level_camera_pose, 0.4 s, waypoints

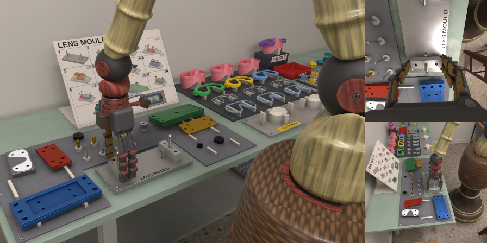R -147 534 773, 0 100 0, 60 0 -80, 83. Base. Camera 573, 2 46 89, 100 -4 0
R463634443500600500560500420083 B500500500

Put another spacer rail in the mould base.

R463634443500600500560500420098
